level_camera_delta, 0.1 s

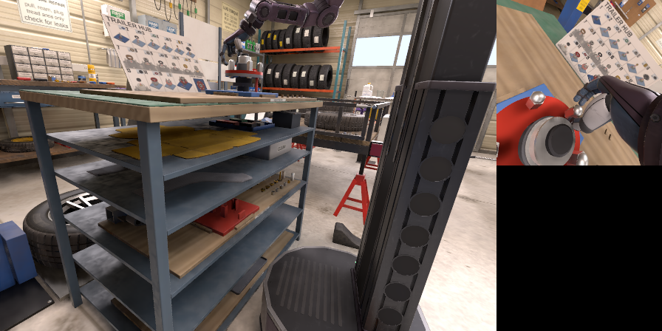R -69 -99 957, -1 100 0, -96 -1 26, 31, tips 12 17 104, 20 60 105, 6 61 105, -8 36 48, -18 34 44. Base. Camera 891, 2 30 95, 100 -5 0

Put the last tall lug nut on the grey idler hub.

R500500499500500500502t501499500i500501500m500501500r500499503l501498503 B500500500
